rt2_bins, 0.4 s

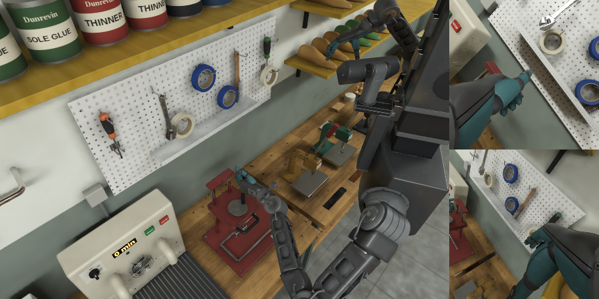R 256 -382 815, 0 0 -100, 100 0 0, 96, tips 15 -12 123, 21 106 124, 4 106 125, -13 107 122. L 517 25 455, 29 -95 -10, -95 -29 10, 0, tips 64 -96 80, 22 -61 91, 5 -61 95, -12 -57 90. Base. Camera 255 823 1366, 31 -66 -68, -92 -38 -5

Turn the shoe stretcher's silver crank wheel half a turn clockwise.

0 128 128 128 128 128 128 0 128 128 128 128 128 128 128 128 128 128 128 128 128 128 98 126 129 114 255 128 128 128 128 128 128 128 128 128 128 128 128 128 128 128
